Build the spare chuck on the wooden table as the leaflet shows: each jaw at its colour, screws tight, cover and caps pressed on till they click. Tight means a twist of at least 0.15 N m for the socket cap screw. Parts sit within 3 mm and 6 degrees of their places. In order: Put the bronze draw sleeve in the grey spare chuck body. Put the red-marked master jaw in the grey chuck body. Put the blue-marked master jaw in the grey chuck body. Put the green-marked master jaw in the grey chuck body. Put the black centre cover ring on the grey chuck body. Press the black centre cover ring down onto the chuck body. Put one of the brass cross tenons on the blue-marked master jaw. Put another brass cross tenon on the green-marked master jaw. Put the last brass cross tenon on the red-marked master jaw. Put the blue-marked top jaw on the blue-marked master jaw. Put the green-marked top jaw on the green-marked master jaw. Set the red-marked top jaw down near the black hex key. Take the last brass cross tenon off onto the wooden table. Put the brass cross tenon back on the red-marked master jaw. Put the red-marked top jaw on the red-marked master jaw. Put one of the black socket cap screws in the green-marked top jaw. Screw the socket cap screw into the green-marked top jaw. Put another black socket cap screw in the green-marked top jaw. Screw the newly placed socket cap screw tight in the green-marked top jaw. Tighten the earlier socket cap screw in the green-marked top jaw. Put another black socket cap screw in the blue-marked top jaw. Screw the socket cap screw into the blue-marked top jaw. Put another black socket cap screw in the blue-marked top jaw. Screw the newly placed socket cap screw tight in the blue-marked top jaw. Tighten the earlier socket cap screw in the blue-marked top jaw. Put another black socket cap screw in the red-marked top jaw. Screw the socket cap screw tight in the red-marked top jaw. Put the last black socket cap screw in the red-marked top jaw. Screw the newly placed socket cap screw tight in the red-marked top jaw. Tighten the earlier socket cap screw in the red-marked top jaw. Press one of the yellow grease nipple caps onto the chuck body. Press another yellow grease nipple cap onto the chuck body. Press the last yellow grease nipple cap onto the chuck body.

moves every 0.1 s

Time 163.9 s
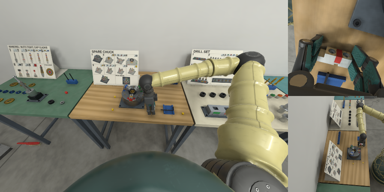C545 R515638358517598498510500599064e622556360 E485545

R500493499500500501500
R500489500501500504500
R500488500501500508500e521503487
R501489500501500514500e531511479
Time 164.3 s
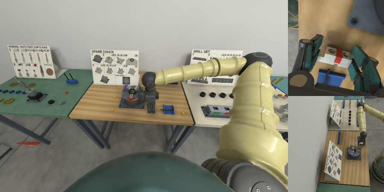C545 R515633358508600499510500600064e627555357 E485545

R501491500502500518500e540515472
R501492500502500519500
R501493499502500520500
R501493499502500520500
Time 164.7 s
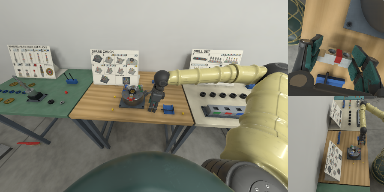C545 R516630358480598502510500599064e643561344 E485545

R501493499502500521500
R501495500502500521500
R502497500502500520500
R502500499502500520500
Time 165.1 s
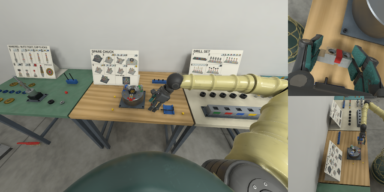C545 R516628358452588505510500599064e658568328 E485545

R502503499502500521500
R501505500502500521500
R501506500502500519500
R501507500501500515500
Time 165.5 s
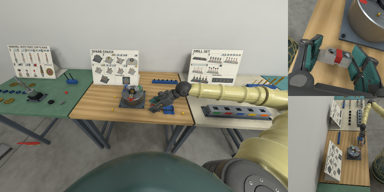C545 R517630358429570507510500599064e668575313 E485545

R501508500501500511500
R501508499501500506500
R500506499
R499504500500500501500
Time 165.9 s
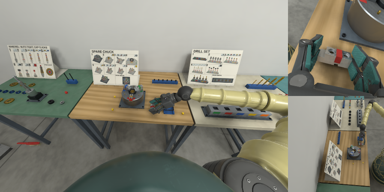C545 R517633358424564508510500599064e670577309 E485545

R499501500
hold
hold
hold
R499502500
